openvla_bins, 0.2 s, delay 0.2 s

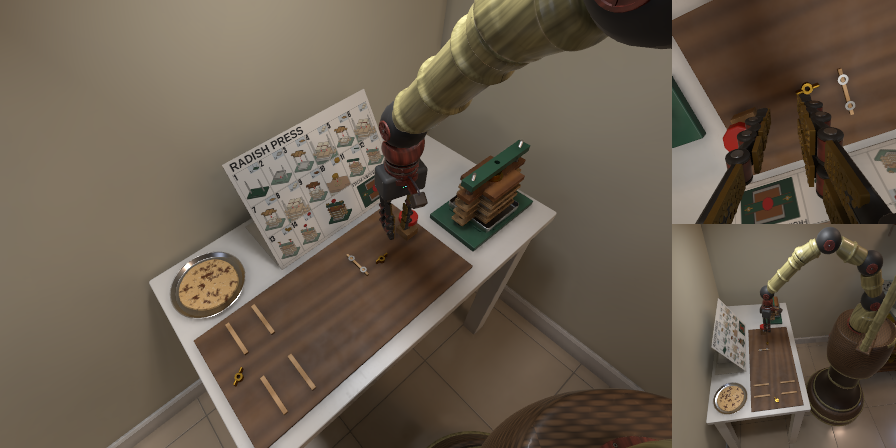R 138 1 838, 8 62 78, -94 31 -15, 28. Camera 801, -8 -62 -78

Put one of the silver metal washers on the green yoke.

111 146 135 126 115 114 53
